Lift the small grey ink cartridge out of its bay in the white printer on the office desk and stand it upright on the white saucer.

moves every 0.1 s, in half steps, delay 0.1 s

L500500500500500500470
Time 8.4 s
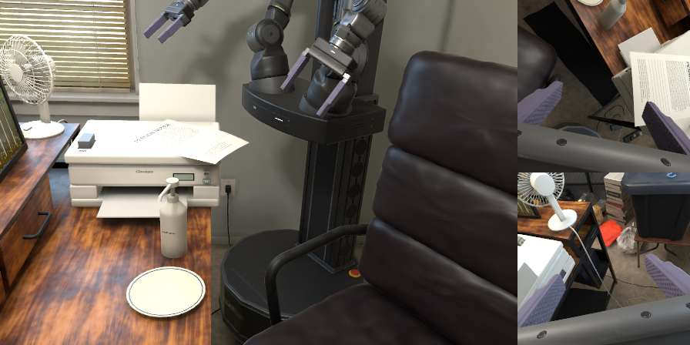C525 R412578674436561453443504582110e534511724 L530588543446582481429468562110e572502634

L487498496500502500500
L466494491499504501500
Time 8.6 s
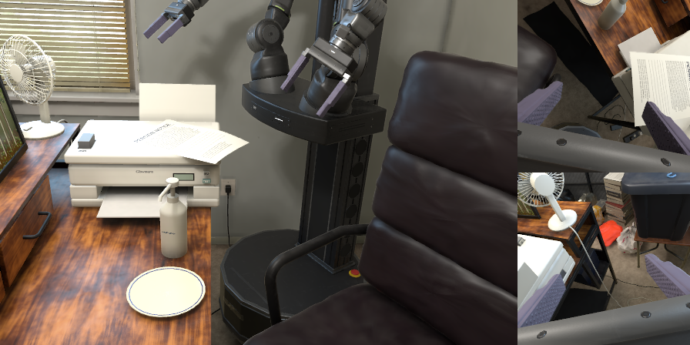C525 R412578674436561453443504582110e534511724 L530588543446582481429468563110e572502634

L444492486494510503500
L428492481489516506500
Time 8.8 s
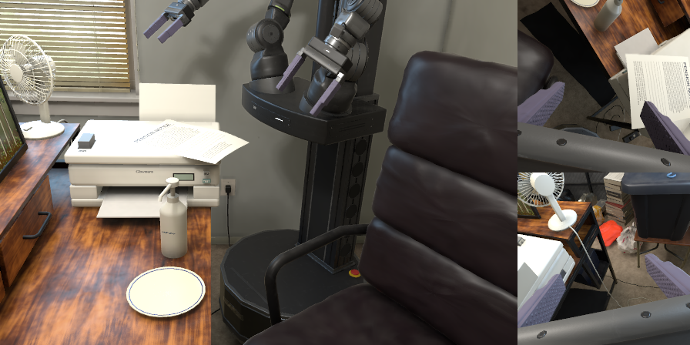C525 R412578674436561453443504582110e534511724 L525587542445581481431468565100e572501632

L415492483484522507500
L403490484483526508500
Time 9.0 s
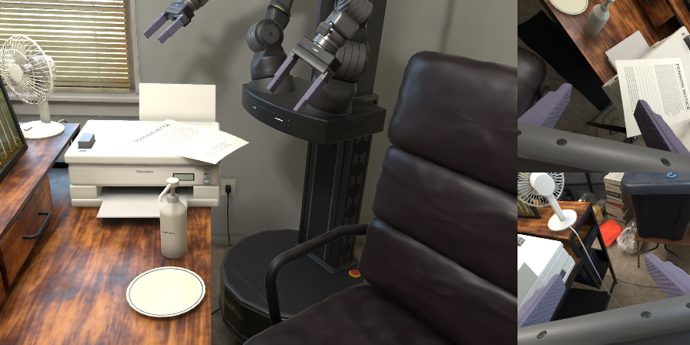C525 R412578674436561453443504582110e534511724 L516587539442580482436470571082e574500628

L395492488482528510500
L394496490482528513500
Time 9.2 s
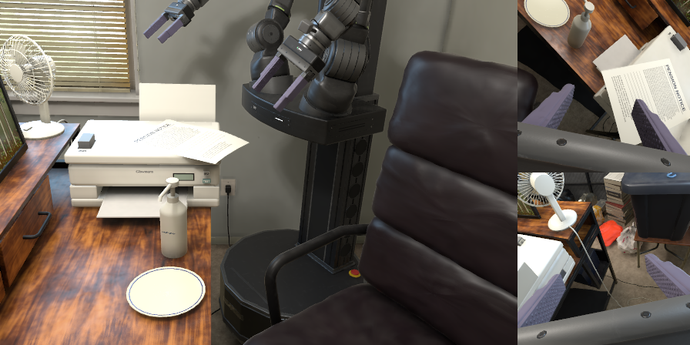C525 R412578674436561453443504582110e534511724 L508586538439578483442472577080e577499622

L394498492482528513500
L394502498482530513500
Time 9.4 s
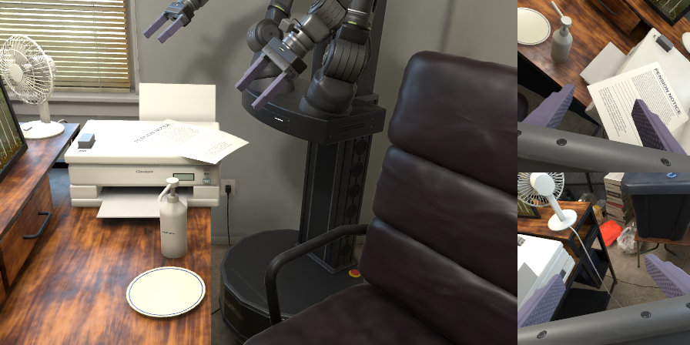C525 R412578674436561453443504582110e534511724 L493586537433573485455476586080e579498613

L394504501482530510500
L395506505482528510500
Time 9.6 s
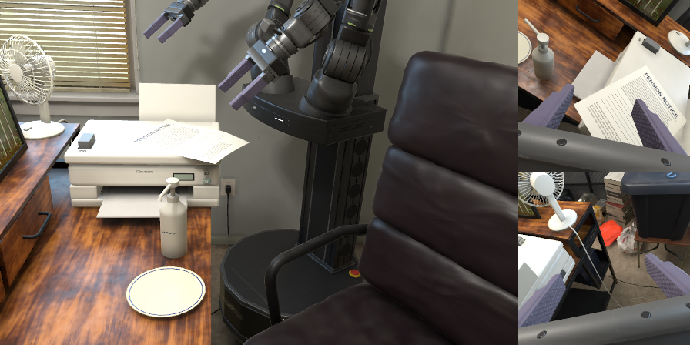C525 R412578674436561453443504582110e534511724 L482586537429569488466481592080e580497602

L395510508482528510500
L398514511482528507500
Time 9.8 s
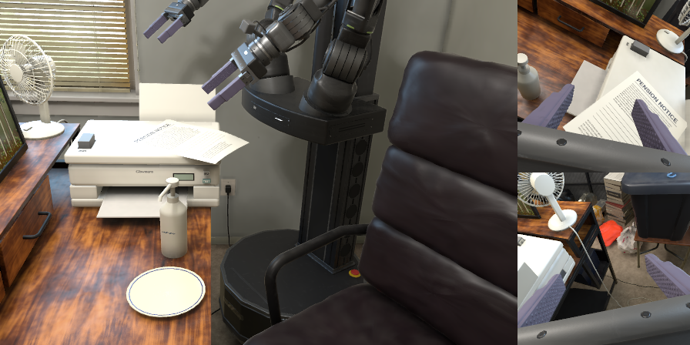C525 R412578674436561453443504582110e534511724 L470587538426567492477486596080e578498591

L398516514483522506500
L399516518487514501500
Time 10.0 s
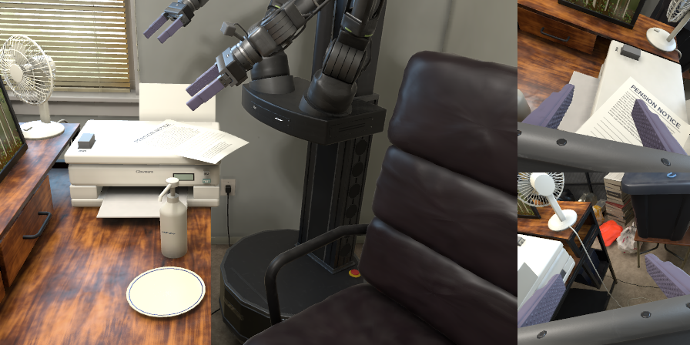C525 R412578674436561453443504582110e534511724 L459589539424565495487492599080e575501580

L402518518493508499500
L404522516496502499500
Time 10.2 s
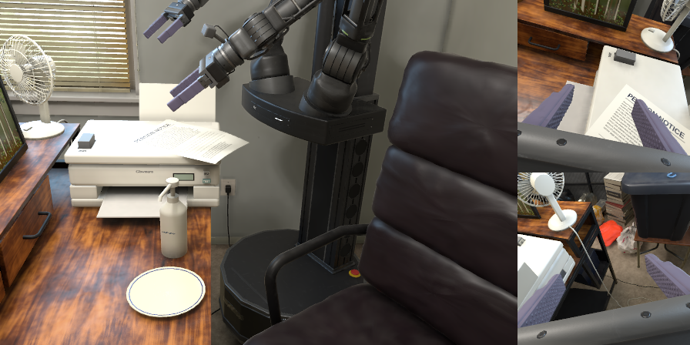C525 R412578674436561453443504582110e534511724 L448591541424565496491496600080e570504571

L405526518496500496500
L405526518497498494500
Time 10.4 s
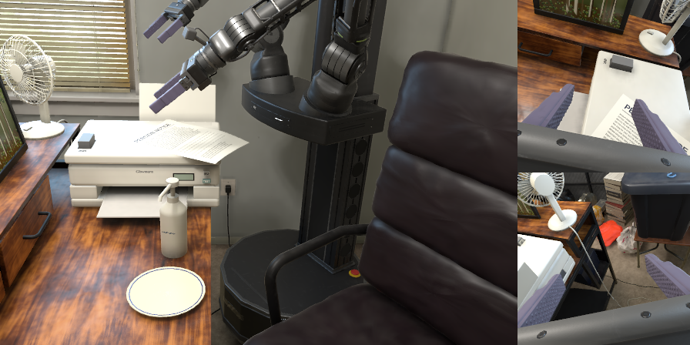C525 R412578674436561453443504582110e534511724 L437594542425566496492497600080e562507566

L407530516497496494500
L408534515497498494500
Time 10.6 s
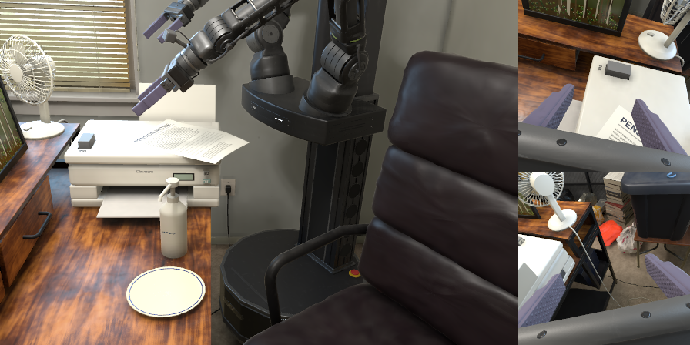C525 R412578674436561453443504582110e534511724 L429596544426567496492498600080e551509566

R501498499 L411538512497498494500
L414542509
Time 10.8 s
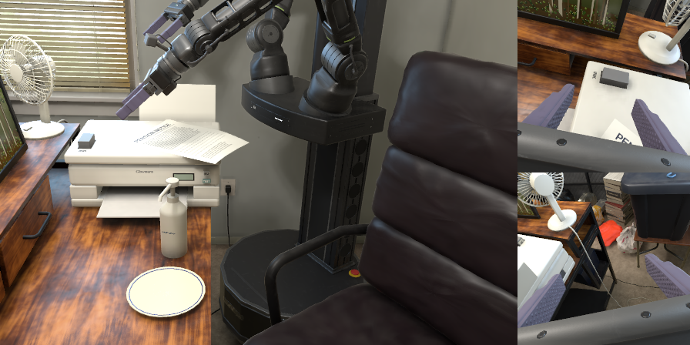C525 R412578674436561453443504582110e534511724 L416601546428569495491499600080e539511568

L424542508499498499500
L438540505
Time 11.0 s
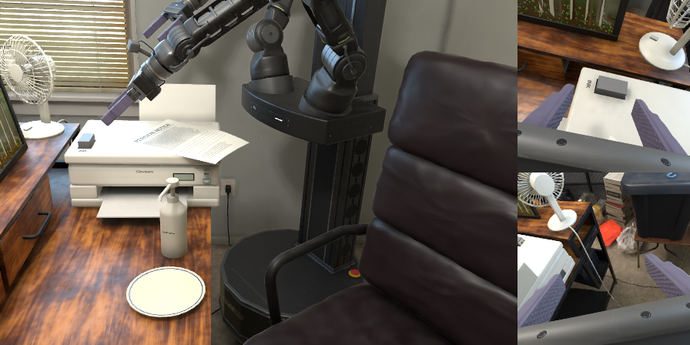C525 R412578674436561453443504582110e534511724 L406606547429570494491499600080e529515570

L455536503
L473530498
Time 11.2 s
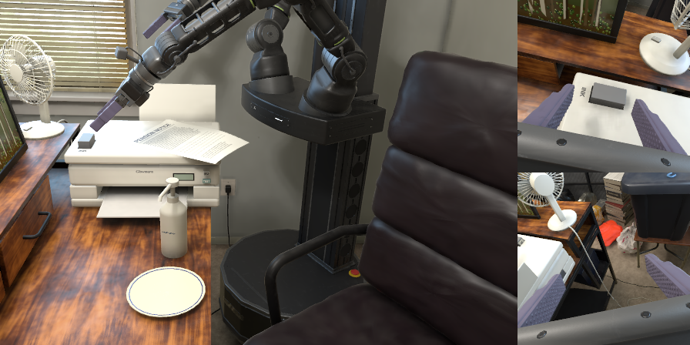C525 R412578674436561453443504582110e534511724 L400610548429570494490499600080e521520571

L486520497
hold
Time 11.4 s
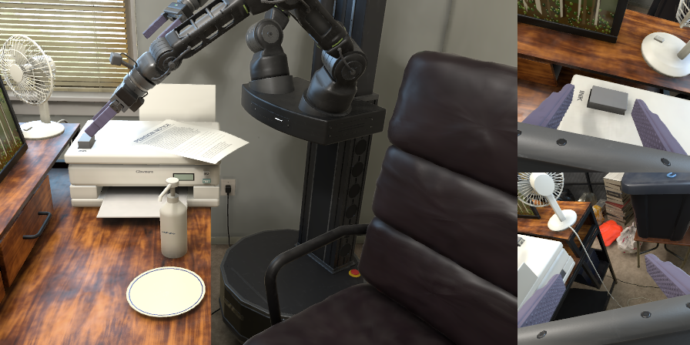C525 R412578674436561453443504582110e534511724 L397614548429570493490499600080e517524571

hold
hold
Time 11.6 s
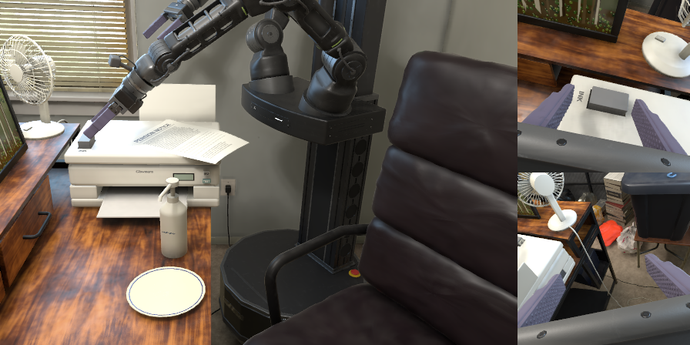C525 R412578674436561453443504582110e534511724 L397614548429570493490499600080e516525571

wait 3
L503496500
hold
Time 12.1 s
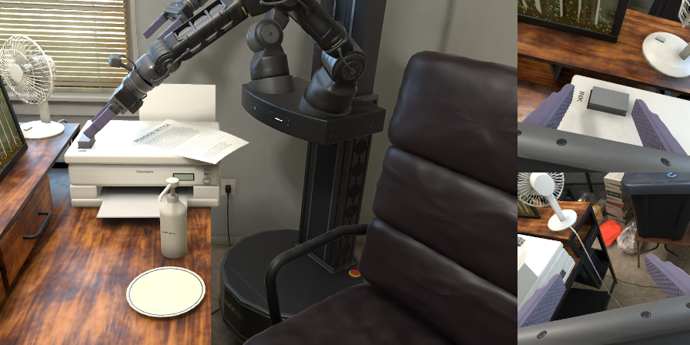C525 R412578674436561453443504582110e534511724 L397614548429570493490500600080e516525571

hold
hold
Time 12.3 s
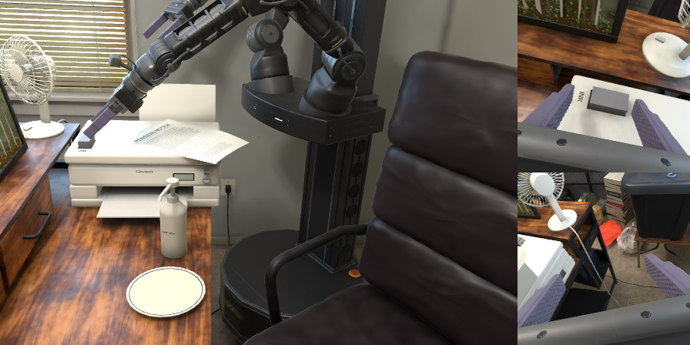C525 R412578674436561453443504582110e534511724 L397614548429570493490500599080e517524571

L493510510499500499500
L482522515
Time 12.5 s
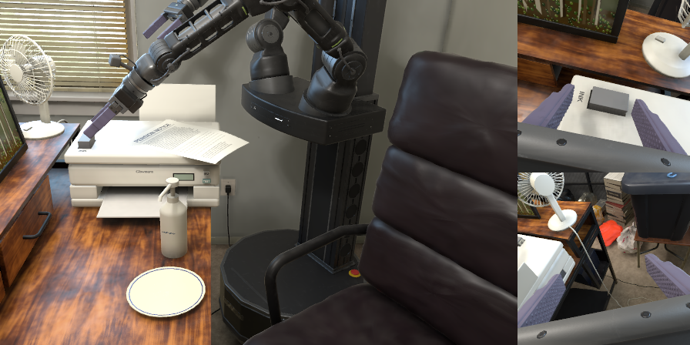C525 R412578674436561453443504582110e534511724 L397614548429570493490500599080e517524571

L477528514
L479528507
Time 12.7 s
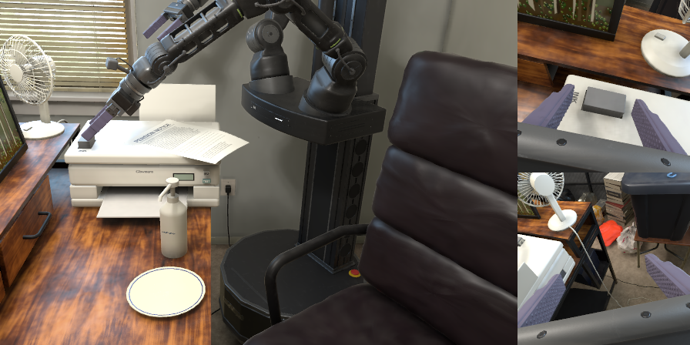C525 R412578674436561453443504582110e534511724 L394617550430571493490500600080e514526573

L484524501
L492516500
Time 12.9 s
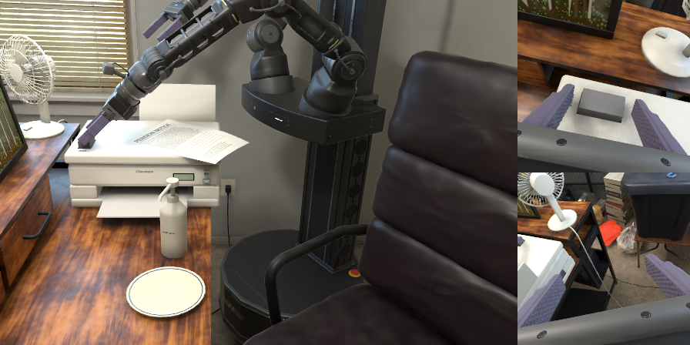C525 R412578674436561453443504582110e534511724 L391621550430571493490500600080e511529573

L497506500
hold
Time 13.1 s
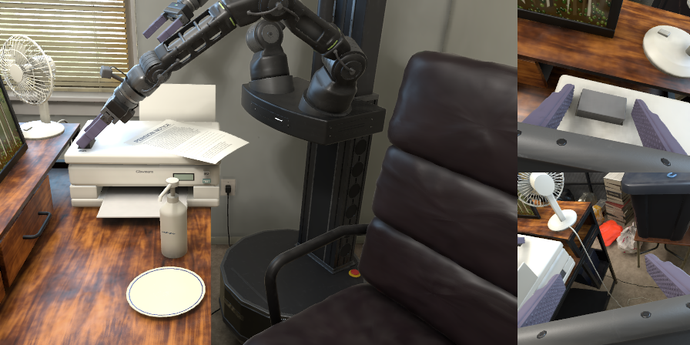C525 R412578674436561453443504582110e534511724 L390622550430571493490500600080e509531573

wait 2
L503498500500500500473
hold
L503498500
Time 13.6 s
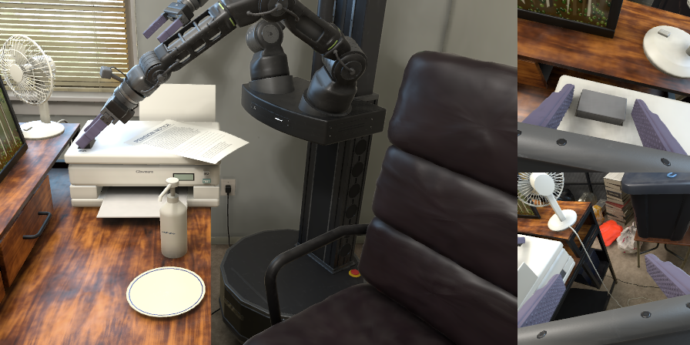C525 R412578674436561453443504582110e534511724 L390622550430571493490500599080e509531573

hold
hold
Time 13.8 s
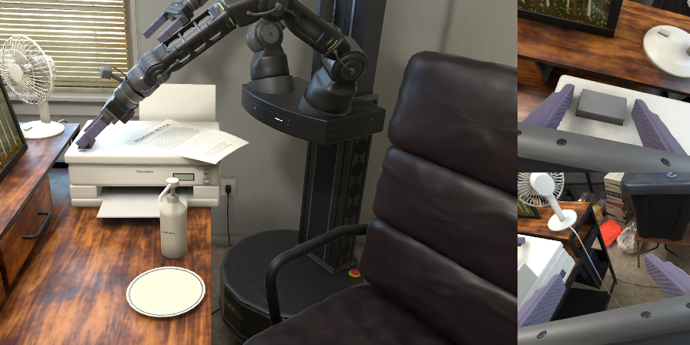C525 R412578674436561453443504582110e534511724 L390622550430571493490500599078e509531573

hold
hold
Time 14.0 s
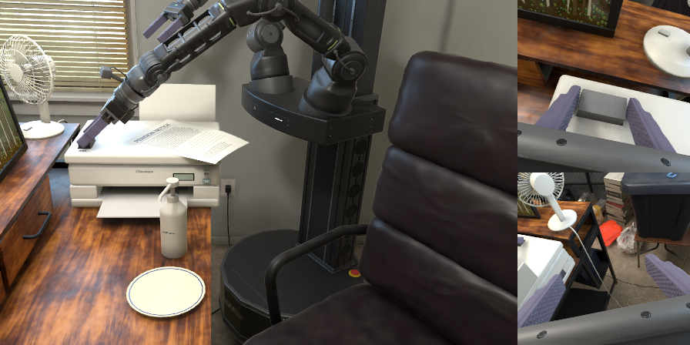C525 R412578674436561453443504582110e534511724 L390622550430571493490500599060e509531573

hold
L503492500
L503482500
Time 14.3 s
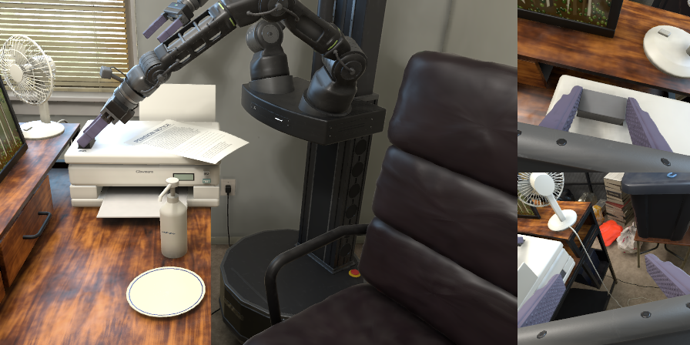C525 R412578674436561453443504582110e534511724 L390622550430571493490500599059e509531573

R504498501 L503466500
L503446500e514480503
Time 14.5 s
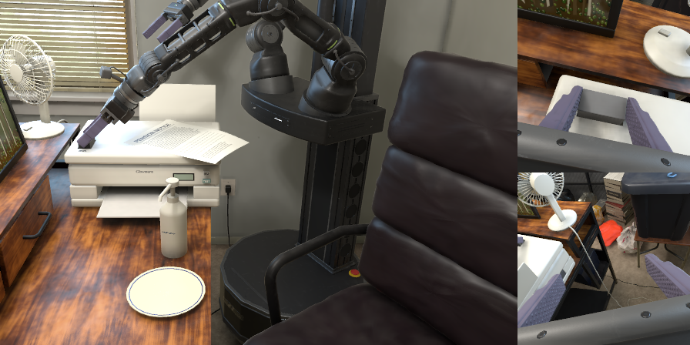C525 R412578674437561453443504582110e534511724 L390622550430571493490500599059e509531573

L503430500
L503428500
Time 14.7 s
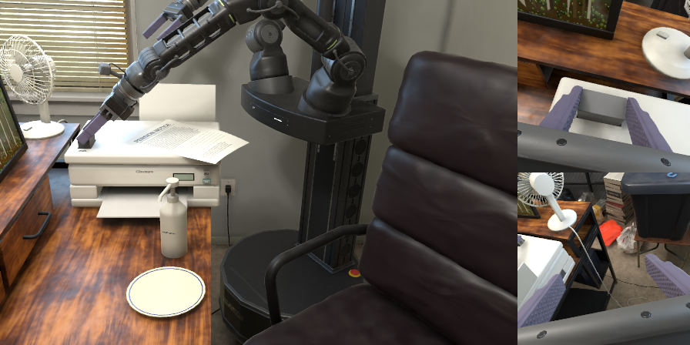C525 R412578674437561453443504582110e535511724 L390619550430572493490500600059e510529574

L511420494
L518430482
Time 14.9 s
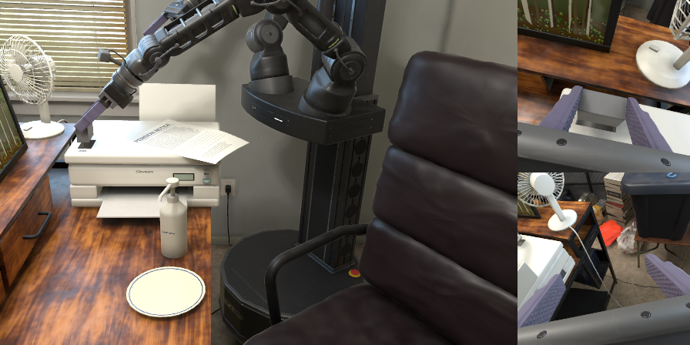C525 R412577674436561453443504582110e535511724 L390610550429570493490500599059e513526575

L528440461500498500500
L544454437500494500500
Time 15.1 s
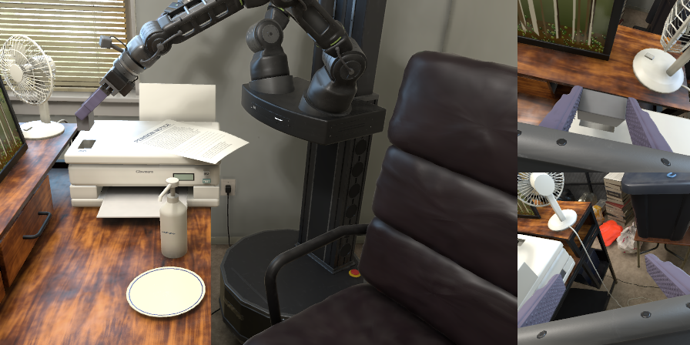C525 R412578674436561453443504582110e534511724 L392602548429570493490500599059e516522576

L557468421500492500500
L563484413500492500500
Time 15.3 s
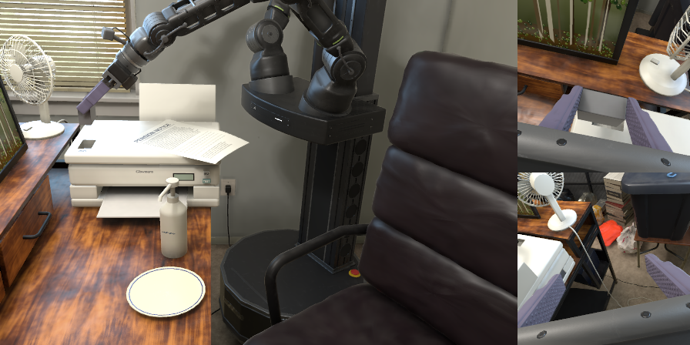C525 R412578674437561453443504582110e534511724 L396597542429570491488500599059e520520574

L564494408500494500500
L564498408500492500500
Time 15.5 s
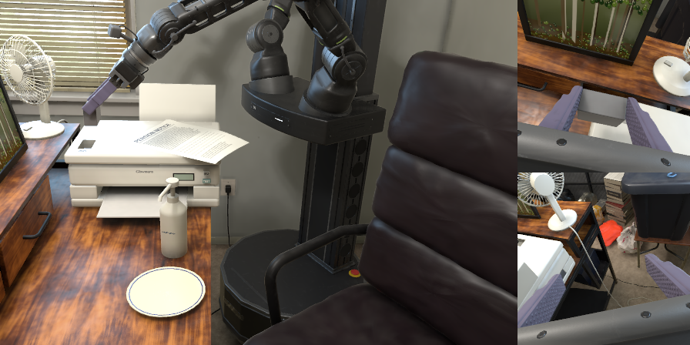C525 R412578674437561453443504582110e534511724 L403595532430570489485501599059e525518570

L563500410500492500500
L563500410500492500500
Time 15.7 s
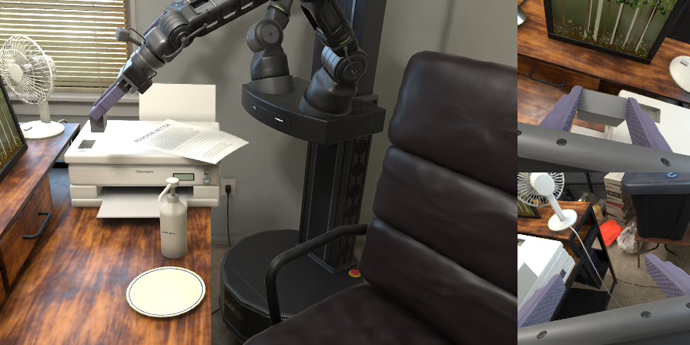C525 R412578674437561453443504582110e534511724 L410595522430570487482500598059e529518566

L561498411500492500500
L564498411500492500500e534510463
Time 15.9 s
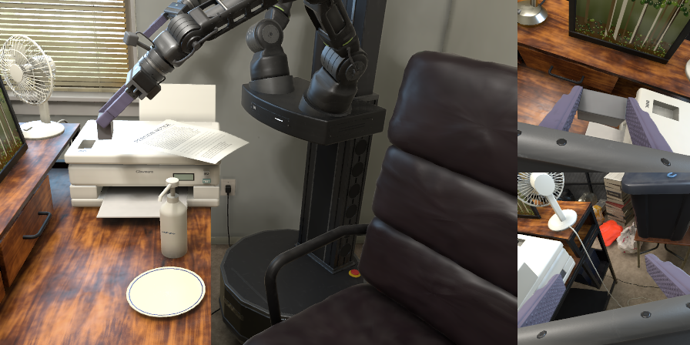C525 R412578674437561453443504582110e534511724 L417595512430570485479500598059e533518562

L563498410500492500500
L563496410500492500500
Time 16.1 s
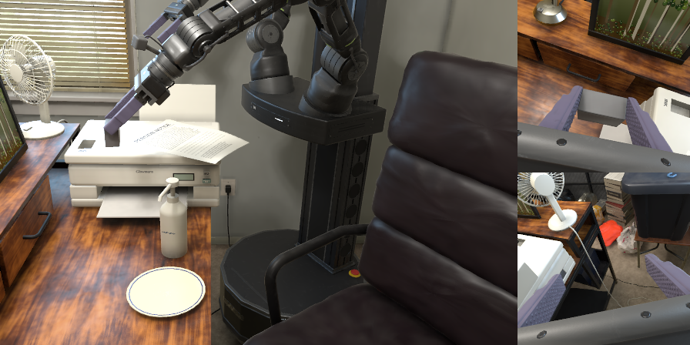C525 R412578674437561453443504582110e534511724 L424595502431570483476500597059e537519559

L561498411500492500500
L561498411500492500500
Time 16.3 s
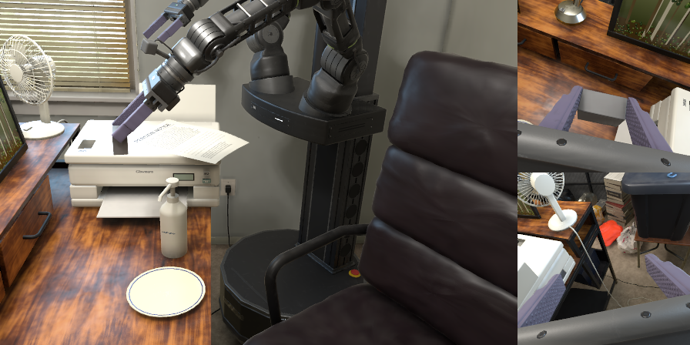C525 R412578674436561453443504582110e534511724 L431595491432571481473500596059e540521555

L563498410500492500500
L563500410499492501500
